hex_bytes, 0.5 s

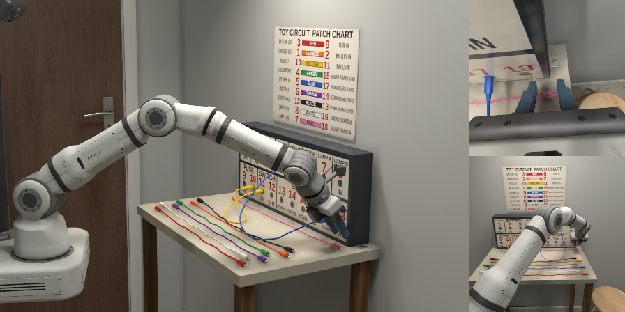R 280 543 1670, 51 81 28, 48 0 -88, 32. Base. Camera 592, 0 20 98, 100 -1 0

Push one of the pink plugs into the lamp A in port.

6D88078ED7EA7F4807B65800800800
